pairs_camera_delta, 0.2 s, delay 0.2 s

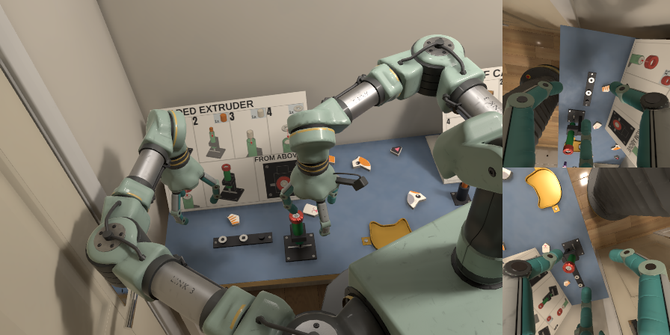R 137 95 1032, 13 67 73, -73 57 -38, 79, tips 0 -48 147, 41 23 146, -41 24 146. L -137 84 1147, 14 67 73, -63 -50 59, 79, tips 0 48 147, 41 -24 147, -41 -24 147. Base. Camera 1079, -14 -67 -73

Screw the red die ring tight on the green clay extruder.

R: position x=+6 y=+2 z=-13 rotation rx=-0.3 ry=+0.2 rz=-0.2 grip=+1 index index_x=+1 index_y=+0 index_z=+0 middle middle_x=-1 middle_y=+1 middle_z=+0 | L: position x=+0 y=+0 z=+1 grip=-1 thumb thumb_x=+0 thumb_y=+0 thumb_z=+0 index index_x=+0 index_y=+0 index_z=+0 middle middle_x=+0 middle_y=+0 middle_z=+0 | base forward=+0 left=+0 turn_left=+0.0
